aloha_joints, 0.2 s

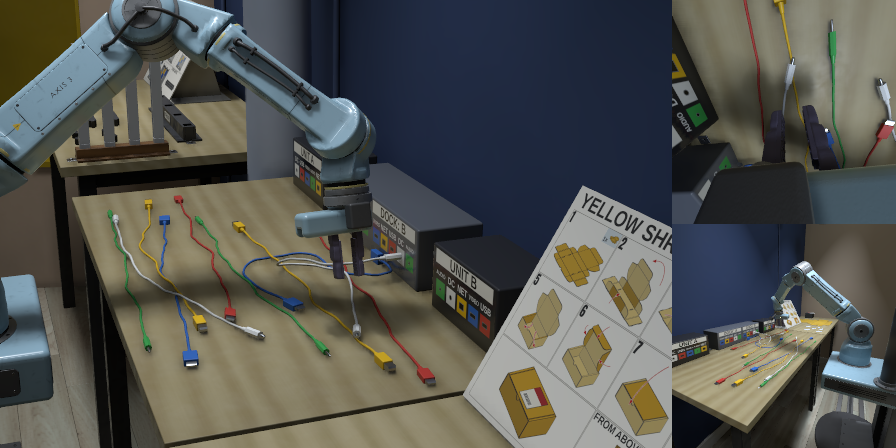R joints -9 46 -40 89 4 56 40, 608 -200 91, 2 -26 -96, -100 -5 0, 19. Torso joints 407. Base. Camera 126 -1444 608, 32 89 -32, 94 -34 0
[-0.160, 0.796, -0.705, 1.555, 0.062, 0.974, 0.703, 0.27, 0.407, 0.000, 0.000, 0.000]

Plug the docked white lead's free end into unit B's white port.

[-0.156, 0.816, -0.726, 1.535, 0.068, 1.007, 0.749, 0.27, 0.407, 0.000, 0.000, 0.000]
